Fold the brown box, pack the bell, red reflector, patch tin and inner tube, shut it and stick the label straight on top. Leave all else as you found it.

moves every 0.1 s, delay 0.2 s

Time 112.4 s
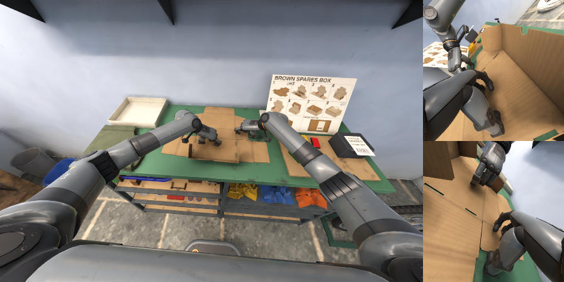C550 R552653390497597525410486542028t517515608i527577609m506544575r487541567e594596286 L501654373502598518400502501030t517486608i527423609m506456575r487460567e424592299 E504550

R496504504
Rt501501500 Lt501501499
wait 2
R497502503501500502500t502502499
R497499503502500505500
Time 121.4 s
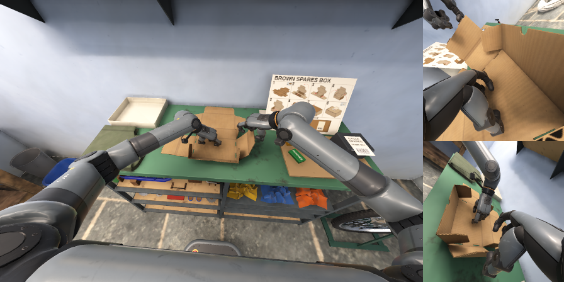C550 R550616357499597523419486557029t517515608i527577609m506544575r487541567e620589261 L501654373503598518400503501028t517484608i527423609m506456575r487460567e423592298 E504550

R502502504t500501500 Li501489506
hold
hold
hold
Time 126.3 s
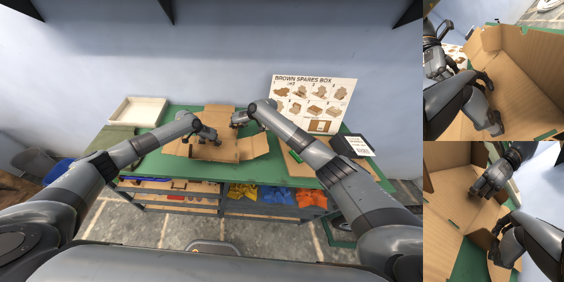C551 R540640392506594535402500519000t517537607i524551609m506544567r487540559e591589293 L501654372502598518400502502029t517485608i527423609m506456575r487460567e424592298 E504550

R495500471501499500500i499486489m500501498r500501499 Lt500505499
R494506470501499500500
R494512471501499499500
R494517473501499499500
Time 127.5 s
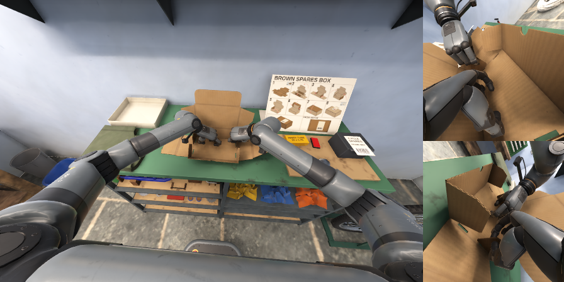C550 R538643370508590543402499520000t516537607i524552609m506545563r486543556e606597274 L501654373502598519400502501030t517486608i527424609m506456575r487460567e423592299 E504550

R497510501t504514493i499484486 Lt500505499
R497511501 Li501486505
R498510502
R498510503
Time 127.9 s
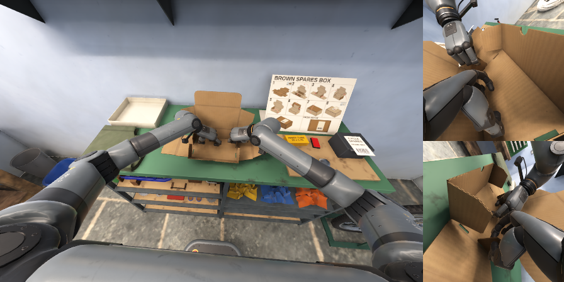C550 R537644370508590543402499520000t517536606i524551609m506546562r486543556e606598274 L501654373502598519400502501030t517487608i527423609m506456575r487460567e423592299 E504550

Li501486505
Lt500504499
hold
L498516500t500508502i502482507
R499511503 L497503499498499502500i501480507
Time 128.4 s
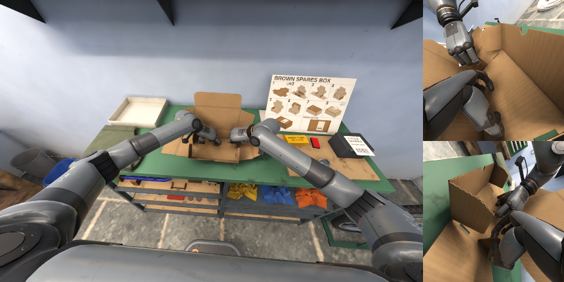C550 R537644370508590543402499520000t517536606i524551609m506546562r486543556e606598274 L501654373502598519400502501031t517487608i527423609m506456575r487460567e424592299 E504550

R499512503 L496486497t501506501
R499512503 L496467495498500500500t500498502i501486503
Rt503516492i499488491 L492452494498500497500t500495501i499506499
R500512500 L480460487500498486500t500495501i499513498
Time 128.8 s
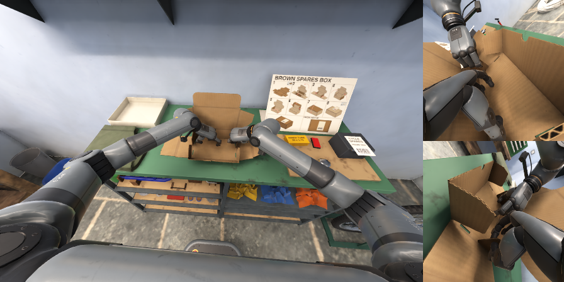C551 R537644369507590543402499519000t517535606i524550608m506546561r486543556e606598272 L499646370501599516400501501047t517494610i528404616m506456575r487460567e419589297 E504550

L468474481502496475500i499512497
L461483478503495470500t500498500i499507498
L462487480503495470500
R501513500 L472492486502496477500
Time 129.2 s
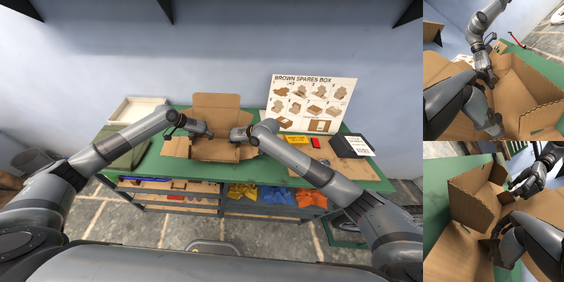C551 R537644370508590543402499519000t516536606i524550608m506546561r486543556e605598273 L491632363525595520404527497036t517489611i527417613m506456575r487460567e407589288 E504550

L482496492501497485500
L492499498500498492500
hold
L500502502
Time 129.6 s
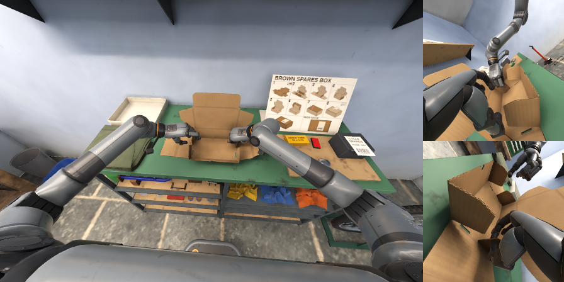C551 R537644370507590543402499519000t516536606i524550608m506546561r486543556e606598273 L480628357551582526416554493034t517488611i527419613m506456575r487460567e397596267 E504550

hold
hold
Lt511494504i501490503m500500506r500500501
Lt534477504i503468502m500490530r500499518
Lt550454492i505450491m500448550r499476545
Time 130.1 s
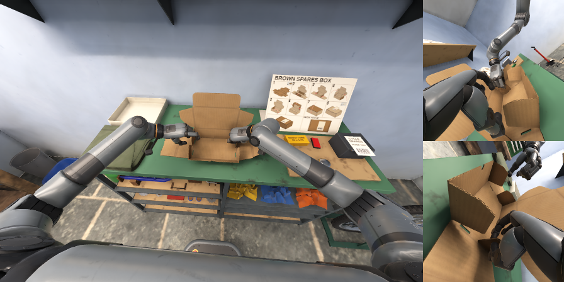C551 R537644370508590543402499519000t516536606i524550608m506546561r486543556e606598273 L480628357551582526416555493034t517488611i527418613m506456575r487460567e397596267 E504550

Lt541435473i505452480m500398523r494426546
Li503470481m500400489r491400510
Lt502470482i502487488r493422483
Lt496488493i501494493m500482484r496464477
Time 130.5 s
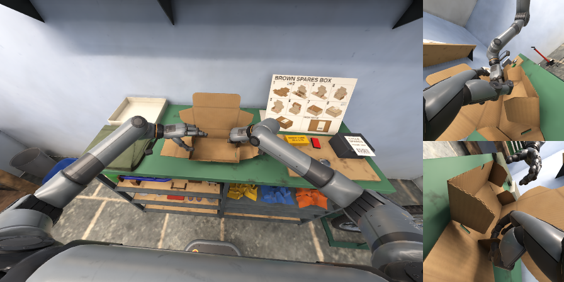C551 R537644370508590543402499519000t516536606i524550608m506546561r486543556e606598273 L480628357551582525416554493046t574434599i533363602m506380624r484413621e397596267 E504550

Lt497493496m500495494r499487487
hold
Lt504509504i500501500m500500499r500501500
Lt503508504i500501501m500501501r500501501
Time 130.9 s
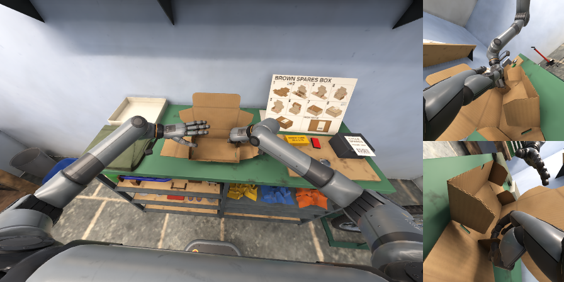C551 R537644370508590543402499519000t516536606i524550608m506546561r486543556e606598273 L480628357551582525416555493048t571413586i534354593m506344598r478353594e397596267 E504550

Lt503508503i500502503m500502503r500502502
Lt505508501i500502503m500503503
Lt506508501
Lt506509501i500501500m500501501
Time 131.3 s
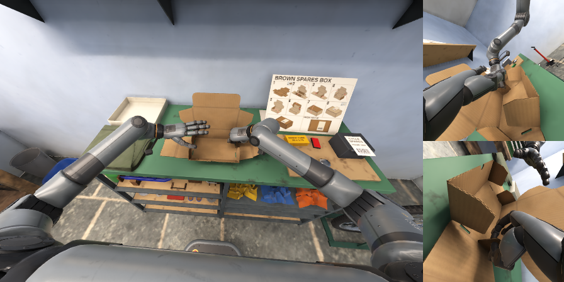C551 R537644370507590543402499519000t516536606i524550608m506546561r486543556e606598273 L480628357551582525416555493056t575423590i533356595m506346600r478355596e397596267 E504550

Lt506509501i500501500
Lt506509500
Lt506509500
Lt505509500i500499500
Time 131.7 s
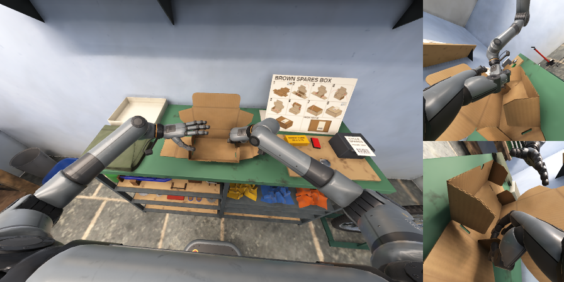C551 R537644370507590543402499519000t516536606i524550608m506546561r486543556e606598273 L480628357551582525416555493064t582433591i533358596m506347601r478355597e397596267 E504550

Lt505510500
Lt505510500
Lt505510499
Lt504510499
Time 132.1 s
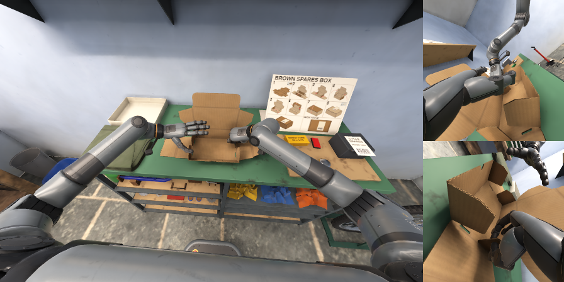C551 R537644370507590543402499519000t516536606i524550608m506546561r486543556e606598273 L480628357551582525416554493077t589445591i533357596m506347601r478355597e397596267 E504550

Lt504510499i500500499
L501501502t502506499
Li500501500
Li500500501
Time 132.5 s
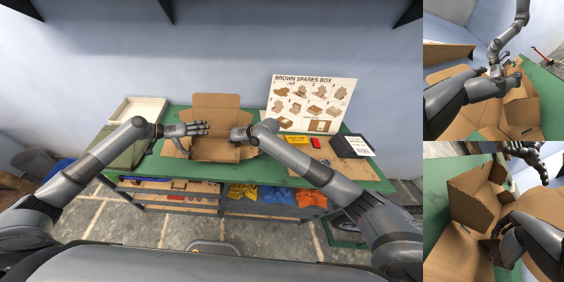C551 R537644370507590543402499519000t516536606i524550608m506546561r486543556e606598273 L480628357551582525416554493087t594456590i533357596m506347601r478355597e397596267 E504550

hold
hold
L502513496500501500500i500499499
L503525492i500498497
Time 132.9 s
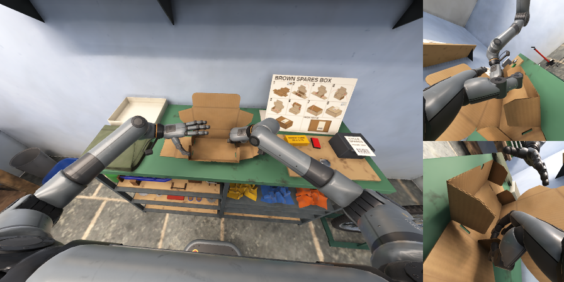C551 R537644370507590543402499519000t516536606i524550608m506546561r486543556e606598273 L481628357551582525416554493089t594457590i533357597m506347601r478355597e397596267 E504550

L503528494e504508496
L502526499i500498497
L502524504499501500500i500497496
L502522508
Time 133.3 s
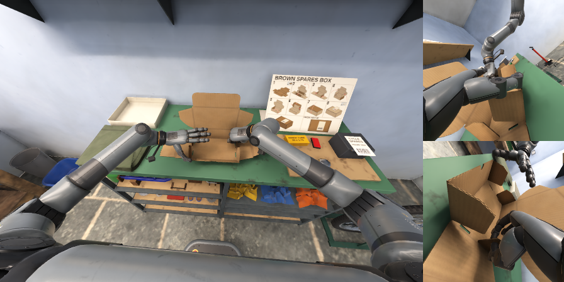C551 R537644370507590543402499519000t516536606i524550608m506546561r486543556e606598273 L482639354552582525416555494089t594458590i533357597m506347601r478355597e399599265 E504550

L503515514497502500500t501502500
L504510518495503500500t500501500
L505507522492505500500t500501500
L507507523489507500500t502506499
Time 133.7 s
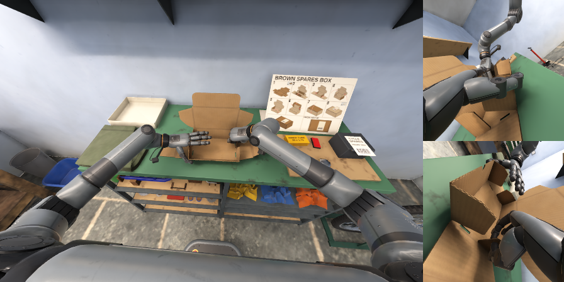C551 R537644370508590543402499519000t516536606i524550608m506546561r486543556e606598273 L483645357553582521417555494091t595458589i534355594m506347601r478355597e403602268 E504550

L508507521487508500500t503510499
L508507516486508500500
L506507511488507500500
L505507508492505500500t499502501
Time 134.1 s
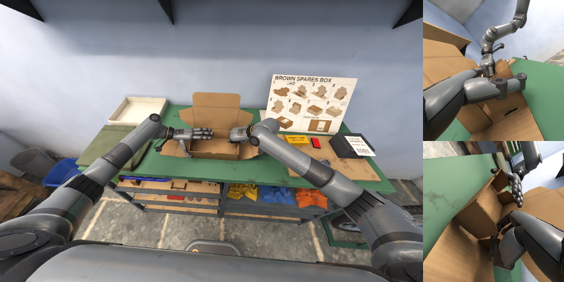C551 R537644370507590543402499519000t516536607i524550608m506546561r486543556e606598273 L486648365555583498417555494096t598467588i534355594m506347601r478356597e417600287 E504550

L503509505495503500500
L502510503496502500500
Li500499499
L502503502
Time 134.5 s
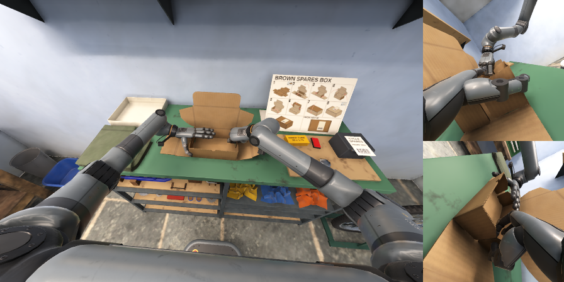C551 R537644370508590543402499519000t516536607i524550608m506546561r486543556e606598273 L487651366555582488417555494096t598470588i534355594m506347601r478356597e423598293 E504550

L501502502500500501500
hold
L501503503
L501505503
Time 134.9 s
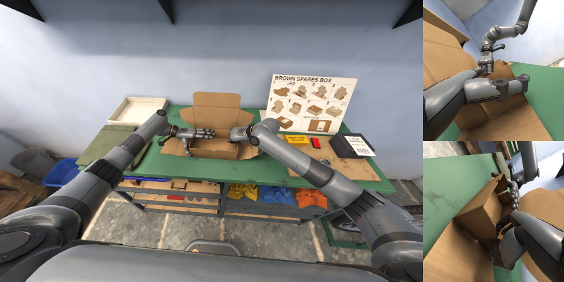C551 R537644370508590543402499519000t516536607i524550608m506546561r486543556e606598273 L487652366555583487416554494096t598470588i534354593m506347601r478356597e425598294 E504550

L501507502
L500507502
L500508502t499499501
L500509502
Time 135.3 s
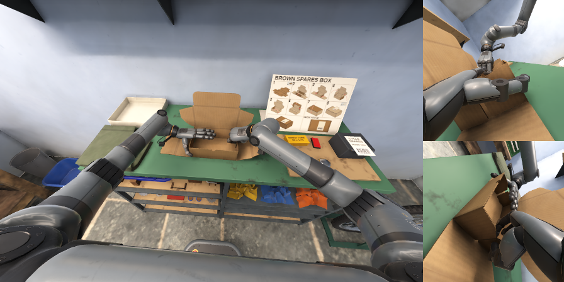C550 R537644370508590543402499519000t516536607i524550608m506546561r486543556e606598273 L487652367555583487416554494096t599470588i534354593m506347601r478356597e426598295 E504550

R501514499
hold
hold
R501512499t502509497i500493496m500500501 L500509501t498499502
R501509499t501500500i500499500 L500510501
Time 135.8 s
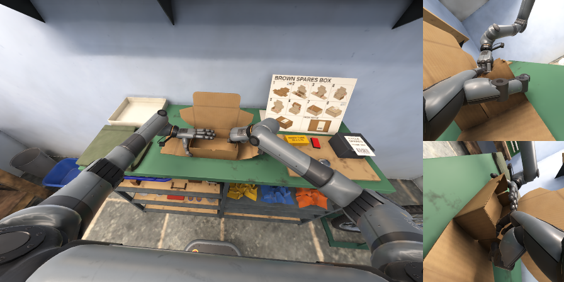C550 R537644370507590543402499519000t516536607i524550608m506546561r486543556e605598274 L487653367554583488416554495096t599470587i534354593m506347601r478356597e426598295 E504550

R501507500t500499500i500501500
R501505500t500498500i500502500 Lt497500503
R501502501t500498500i500503500
R501499502t500497500i500504500r500500501
R501496502t501492500i501512500m500498505r500498504
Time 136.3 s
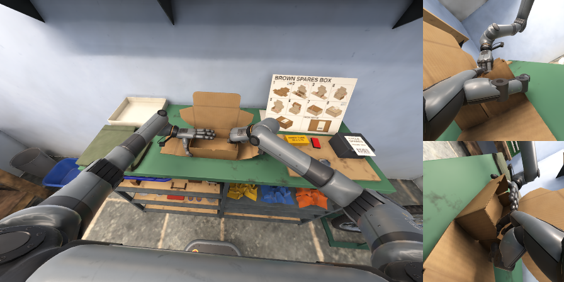C550 R537644369508590542402500519000t516534607i524552608m506546561r486543556e606597273 L487653367554583489416554495096t598470588i534354593m506347601r478356597e425598294 E504550

R500493502499500501500t501487501i501516501m500498508r500497506 Lt499499501
R501483501497500502500t501484502i502519501m500498510r500498507
R504472499495501504500t501488502i501514500m500499507r500499506 Lt500498500
R508465496492503507500t501494500i501508500m500500505r500500504 Lt500498499
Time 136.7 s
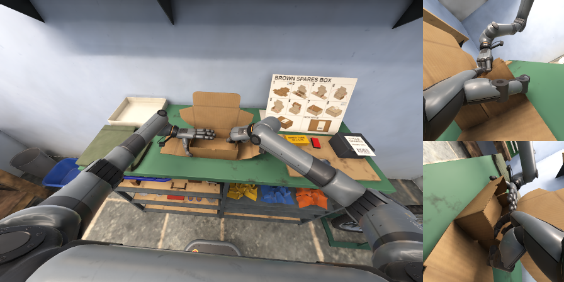C551 R537642369507591541402499519011t516526607i525563609m506544566r487541560e606597274 L487653367554584489416554495096t598471588i534354593m506347601r478356597e425598294 E504550

R512465493490504508500t500499499 Lt500498499
R517466492490505509500r500500501
R519471491490505509500r500500501
R515480494492504507500 Lt499499502
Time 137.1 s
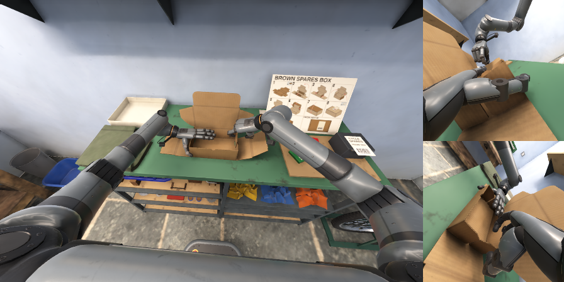C551 R540628366500595532403493523029t517515608i527577609m506544574r487540566e611591273 L487653367554584489416554495096t599470587i534354593m506347601r478356597e425598294 E504550

R509490498495503504500 Lt498500502
R503498501497501501500 Lt497500503
L500510500t497500503
R499501503499500500500
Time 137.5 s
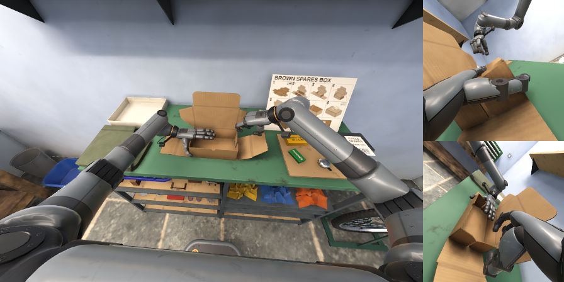C551 R546618362492597522406485530028t517516608i527577609m506544575r487540567e615588270 L487653367554583489416554495096t599470587i534354593m506347601r478356597e425598294 E504550

hold
R500502503 Lt498499502
Rt500499503i500503505m500500504r500500501 Lt499499501
Rt500492511i501512513m500503520r500498513 Lt499498501
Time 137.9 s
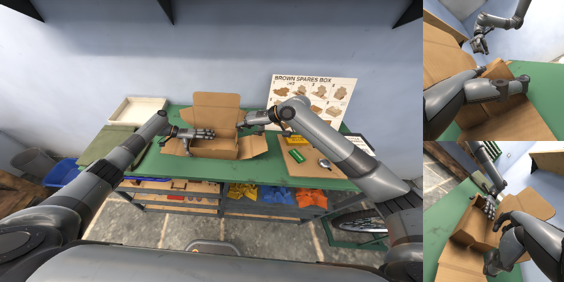C550 R546618362492597521406486530028t517516608i527577609m506544575r487540567e615587271 L487653367554584489416554495096t598471588i534354593m506347601r478356597e425598294 E504550

Rt500481514i502522514m500524541r500511539 Lt500498500
Rt500475510i502524507m500555543r497547552
Ri501514501m500552527r495564538 Lt500498500
Rm500535508r496547515
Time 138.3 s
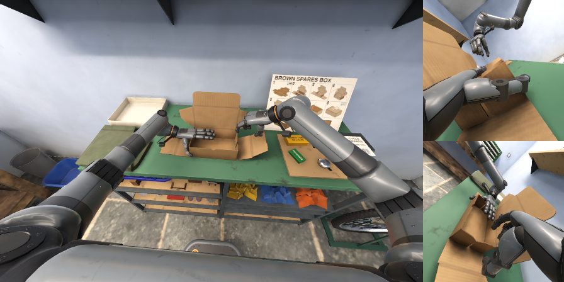C550 R546618362492597521406486530057t517502621i528596624m506555608r487543596e615588271 L487653367554584489416554495096t599470587i534354593m506347601r478356597e425598294 E504550

Rt500496499i500502500m500517500r498521500
Rr499511498 Lt498499501
Lt498499502
R501502502t500505502i500498501m500499500r500502499 Lt497499502
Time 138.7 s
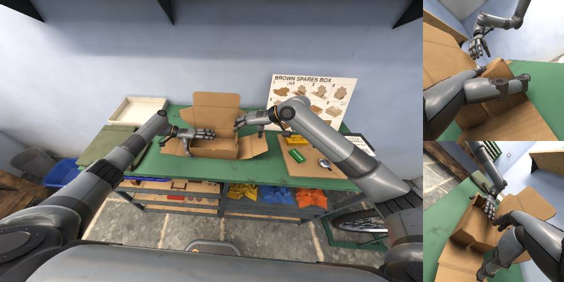C551 R546618362492597521406486530096t516488622i529606623m506604625r483600622e615588271 L487653367554584490416554496096t600470587i534354593m506347601r478356597e425598294 E504550

R510503500499501501500t500513502i499493502m500493500r501493500 Lt497499503
R523503498498502503500t500517502i499489502m500488500r501489500
R537504494496504506500t500513501i499488501m500488500r501489500
R548506491495505507500t500510500i499490500m500488500r501489500
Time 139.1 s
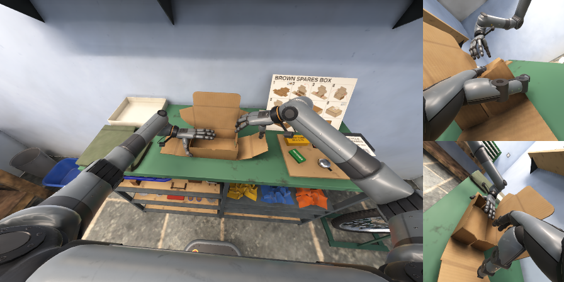C551 R549618361491598520406485531089t516496624i529602625m506601625r483601621e616587270 L487653367554584489416554496096t598470588i534354593m506347601r478356597e425598294 E504550

R555507490494506508500t500509499i499491499m500488500r501489500 Lt499499501
R556507490494506508500t500503499i499491499m500490500r501489500
R544509493496505507500t500504500i500497500m500495500r500496500 Lt499498500
R529513496498503506500t500502500i500495500m500497500r500497500 Lt500498500
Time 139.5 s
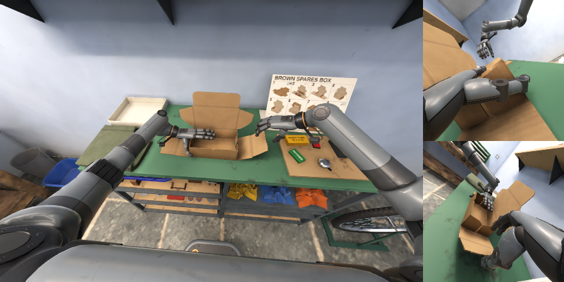C550 R573620355480597514412476541058t517510623i527586625m506584625r484585621e624586256 L487653367554584489416554495096t599471588i534354593m506347601r478356597e425598294 E504550

R518527499500504507500t500504500i500498500m500499500
R511543500503505509500t500499500i500499500r500499500
R502545500503504507500t500501500i500499500m500499500r500499500
R493534502502502503500t500499500i500498500 Lt498499501
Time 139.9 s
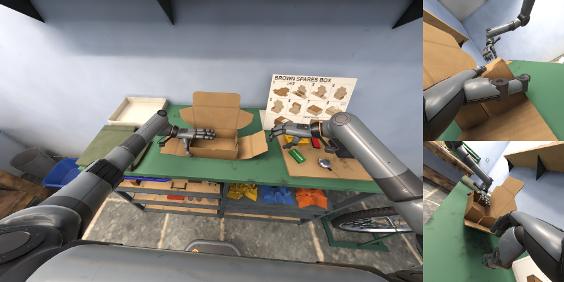C551 R582628353472595515417468546053t517513624i527582625m506582625r484582621e624588251 L487653367554584489416554496096t599470587i534354593m506347601r478356597e425598294 E504550

R488519504501500501500t500501500
R487508504500499501500i500499500 Lt498499502
R484496505500498502500 Lt498499502
R480485507501496503500e500498507 Lt498499503
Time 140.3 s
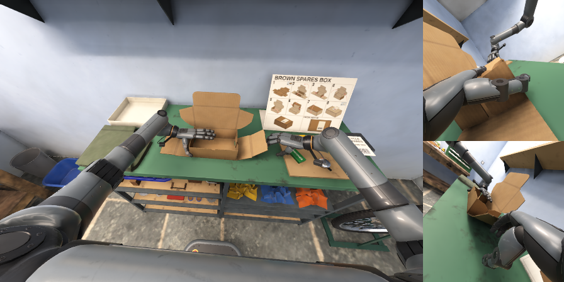C551 R579640354466592519420461546052t517512624i527581625m506581625r484581621e619597249 L487653367554584490416554496096t599471587i534354593m506347601r478356597e425598294 E504550

R477479508502495502500
R476479509501494501500
R475479509500493501500
R475480509500493501500 Lt498498501
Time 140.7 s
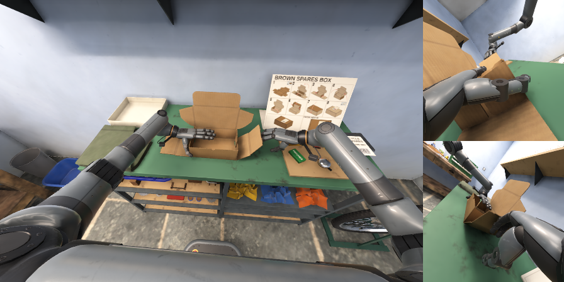C550 R569632356462591518418458539052t517513624i527581625m506581625r484581621e618596253 L487653367554584489416554495096t599471588i534354593m506347601r478356597e425598294 E504550

R474483510500492500500m500501500
R472485511499490500500 Lt499498500
R475488511499490500500
R478493510500491500500 Lt500498499
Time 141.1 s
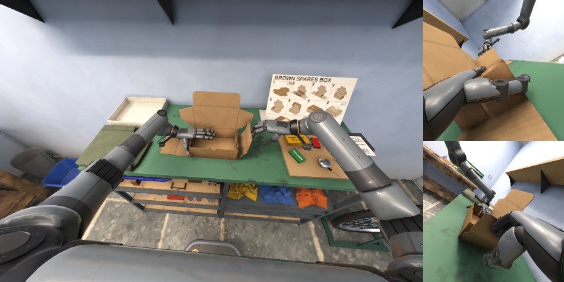C550 R557623359460591513414458529052t517513624i527581625m506580625r484581621e615594263 L487653367554584489416554495096t599470588i534354593m506347601r478356597e425598294 E504550

R485497507500494500500
hold
R499501503 Lt499499501
Lt498500502
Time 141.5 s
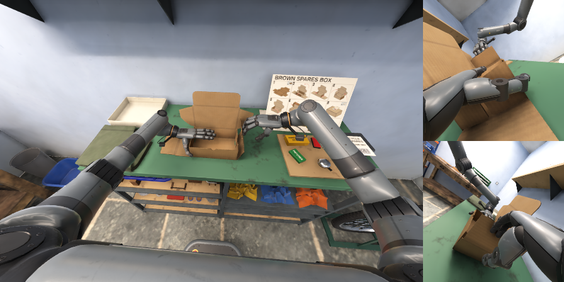C551 R551621360459591509412458521051t517513624i527581625m506580625r484581621e612594269 L487653367554584490416554496096t599470587i534354593m506347601r478356597e425598294 E504550

Rm500502500 Lt497500503
Lt497500503
hold
R499501502
hold
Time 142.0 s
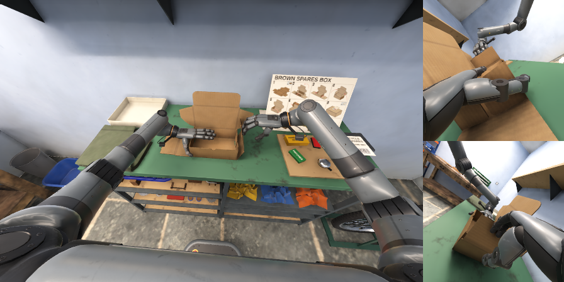C551 R550621361459591509412458521052t517513624i527581625m506581625r484581621e612594269 L487653367554584489416554495096t598471588i534354593m506347601r478356597e425598294 E504550

Lt499499501
Lt500498500
Lt500498499
R496502503500499500500 Lt501498499
R486503506500496500500
R476505509499493500500
R472511509499494500500m500499500 Lt499499501
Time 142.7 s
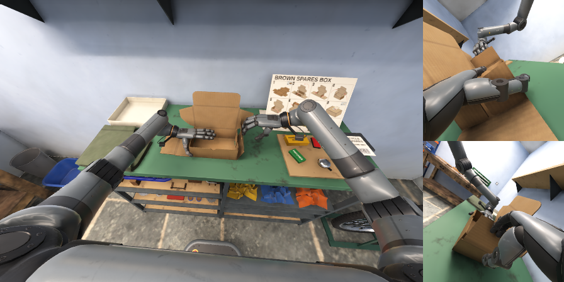C550 R549621361459591509412458519052t517513624i527581625m506582625r484581621e610594271 L487653367554584490416554496096t599470587i534354593m506347601r478356597e425598294 E504550

R473517507500496499500m500499500 Lt498499502
R476522506500496497500i500502500e487502511 Lt497499502
R480526505499497494500 Lt497499503
R484530504498499487500 Lt497499503
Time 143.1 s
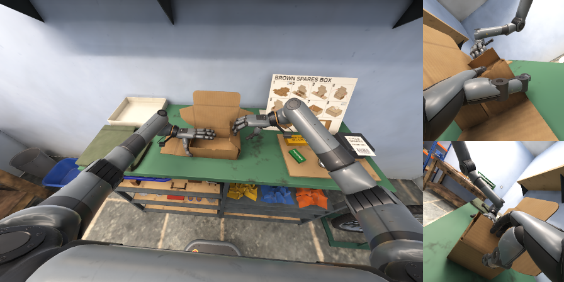C551 R538626363459591505410458512051t517513624i527580625m506581625r484581621e604596277 L487653367554584490416554496096t600471587i534354593m506347601r478356597e425598294 E504550

R487528504498499481500
R492520503498499479500 L499510499t498499501
R496514502498500482500 Lt499498500
R499508502499501490500i500499500
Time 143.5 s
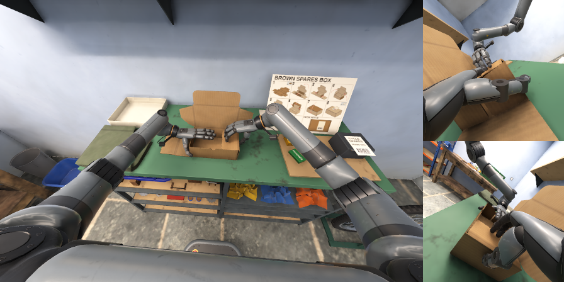C551 R532636364475597502404474510053t517512624i527581625m506581624r484581621e600595282 L487653367554584489416554496096t598471588i534354593m506347601r478356597e425598295 E504550

Lt500498499
Lt500498499
hold
Rt501502500
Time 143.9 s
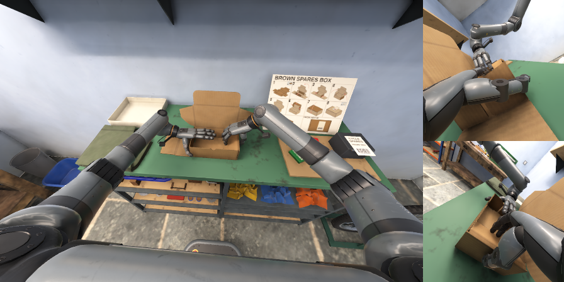C551 R532639364491600501401491511053t516512624i527581625m506582625r484581621e599592284 L487653367554584489416554496096t599471588i534354593m506347601r478356597e425598295 E504550

R500502503500500499500t501501500i500497500r500497500
R500505503504499498500i500495500r500495500 Lt499499501
R499508504507498497500t500499500i500499500r500495500
R500509503505499498500t500508500i500497500m500498500 Lt498499502
R500508503i500499500 L499510499
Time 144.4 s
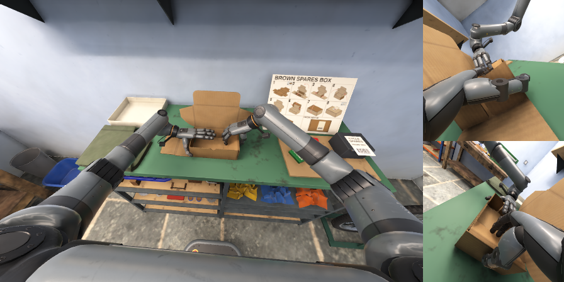C551 R532639364492600504401492510052t517512624i527579625m506582625r485579621e599593284 L487653367554584489416554496096t599470587i534354593m506347601r478356597e425598294 E504550

R500508502i500497500m500498500r500498500 Lt498499502
R499509502t500508499i500496500m500497500r500498500
R499510502t500509499i500495500r500497500
R499509502500500500500t500510499i500495500m500497500 Lt499499501
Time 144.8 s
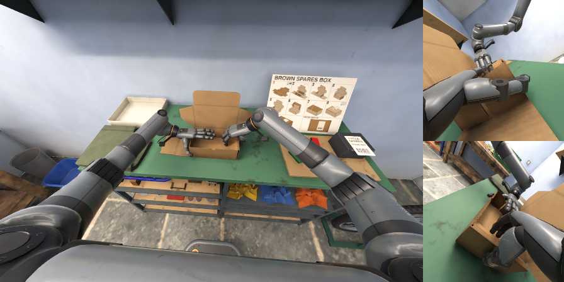C550 R532642364494599509401493509047t517515624i526577625m506580625r485575621e599594283 L487653367554584489416554496096t598471588i534354593m506347601r478356597e425598295 E504550

R499509502t501511498i500495499m500496499r500497500
R499509502t501512498i500495499m500496499 Lt500498500
R499509502t501513498i500495499m500496499r500497500
R499509502t501513499i500495500 Lt500498499
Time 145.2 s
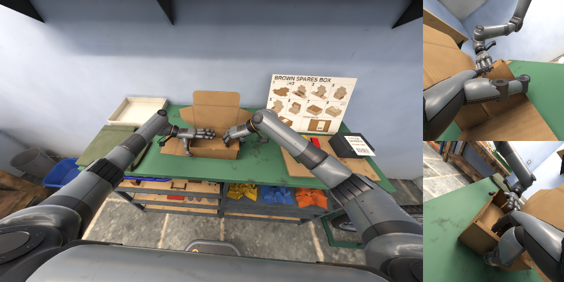C550 R533644365494599509401493509038t516519623i526572624m506575624r485572621e599594283 L487653368554584489416554495096t599471588i534354593m506347601r478356597e425598295 E504550

R499509502t501513498i500495500m500497500r500498500
R498508502t501514498i500495500m500497500r500498500 Lt499498500
R498508501t501515497i500494499m500496500r500497500
R498508501t502516497i500494499m500496500 Lt498499502
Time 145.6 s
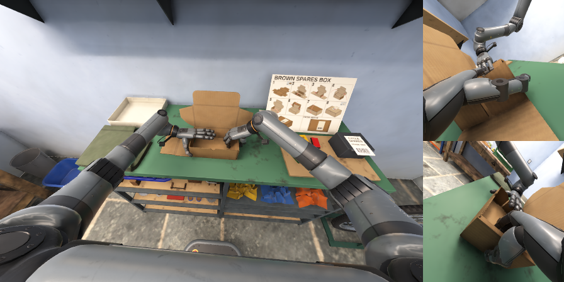C550 R534646365494599509401493509031t517523623i526569624m506572624r485570621e599595282 L487653368554584489416554496096t599470587i534354593m506347601r478356597e425598295 E504550

Rt502517496i500493498m500496499r500497500
R497507501t502517496i500493499r500497500 Lt498499502
R497507501t502518495m500497499
R497506502t503518495i500494499
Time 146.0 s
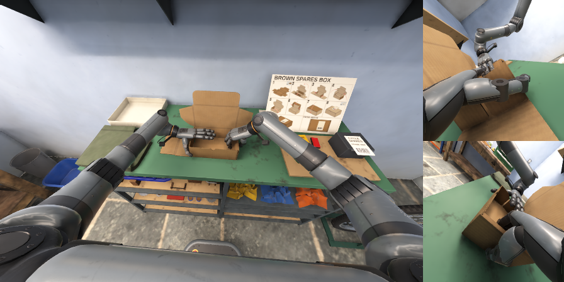C550 R534647365494599509401494509022t516527622i525564623m506567623r486566621e599595282 L487653368554584489416554496096t599471587i534354593m506347601r478356597e425598295 E504550

R497505502i500494498 L499511500
Rt503517495m500499500 Lt499498501
R496505501t503519494i499491497m500497500r500497500 Lt499498500
R497505501t503520494m500496500 Lt500498500
